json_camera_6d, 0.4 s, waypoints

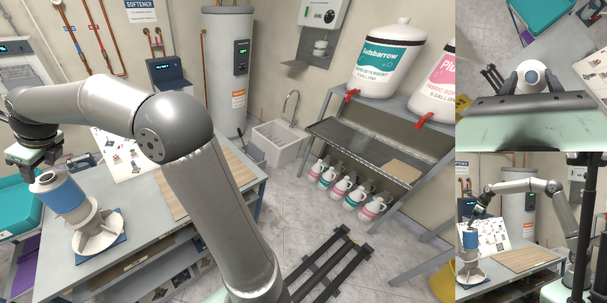R -516 51 497, -52 65 55, 1 -64 77, 58. Base. Camera 736, 0 -76 -65
{"arm": {"position": [-0.516, 0.051, 0.497], "rotation": [-0.853, -0.406, -0.328, 0.009, -0.640, 0.768], "gripper": 0.058}, "base": [0.000, 0.000, 0.000]}

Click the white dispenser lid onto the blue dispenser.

{"arm": {"position": [-0.472, 0.003, 0.457], "rotation": [-0.853, -0.406, -0.328, 0.009, -0.640, 0.769], "gripper": 0.058}, "base": [0.000, 0.000, 0.000]}
